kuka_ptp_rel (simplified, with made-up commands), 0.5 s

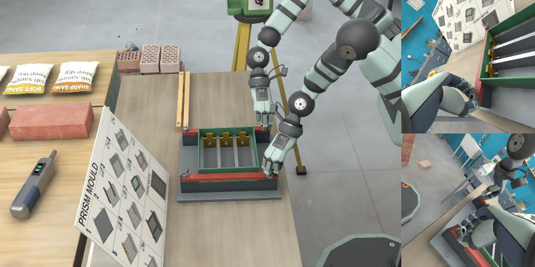R joints 134 21 18 107 -11 -33 -90, 449 -99 81, 0 0 -100, -8 100 0, 16, tips 12 24 104, 20 54 105, 5 51 105, -8 34 56. L joints 139 -12 41 117 57 -11 70, 445 106 79, 1 -2 -100, -64 -77 1, 15, tips 13 -24 104, 20 -51 106, 6 -52 106, -8 -33 56. Torso joints 721. Base. Camera 582 1163 1065, 4 -78 -63, -100 -1 -5

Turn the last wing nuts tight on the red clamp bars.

R: PTP_REL {A1 7.04, A2 -2.35, A3 3.75, A4 19.05, A5 16.57, A6 42.03, A7 47.82}
R: GRIP(0.0)
R: SET_thumb({thumb_x 1.4, thumb_y 8.3, thumb_z -1.5})
R: SET_index({index_x -0.5, index_y -5.1, index_z -1.4})
R: SET_middle({middle_x -1.3, middle_y -5.6, middle_z -1.9})
R: SET_ring({ring_x 0.0, ring_y -0.7, ring_z -3.4})
L: PTP_REL {A1 3.50, A2 18.62, A3 -11.48, A4 13.04, A5 -28.11, A6 30.74, A7 -60.54}
L: GRIP(0.0)
L: SET_thumb({thumb_x 1.1, thumb_y -8.4, thumb_z -1.8})
L: SET_index({index_x -1.2, index_y 5.1, index_z -1.3})
L: SET_middle({middle_x -0.7, middle_y 3.8, middle_z -1.2})
L: SET_ring({ring_x 0.0, ring_y 0.0, ring_z -3.4})
SET_torso({t1 1.2})
